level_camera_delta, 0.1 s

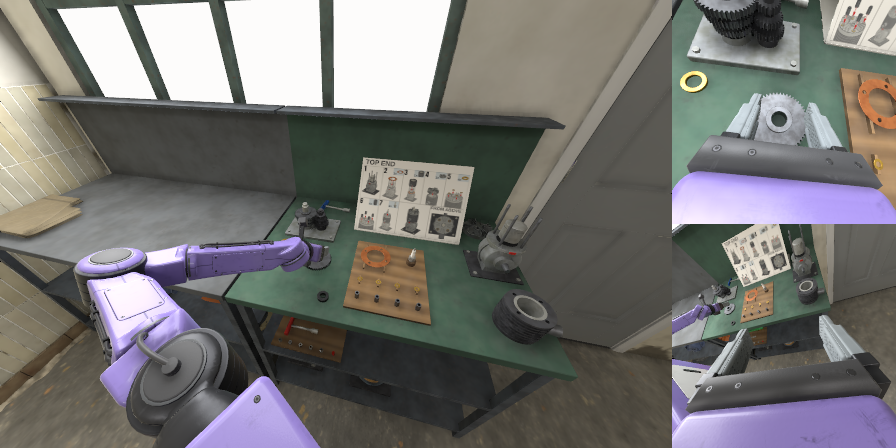R 383 211 -82, 4 50 87, 96 21 -17, 94. L -68 548 573, 24 62 75, 95 0 -30, 61. Head 43 38. Camera 608, 0 61 79, 100 0 0

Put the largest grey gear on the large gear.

R500500500500500500500 L500520501 E499500
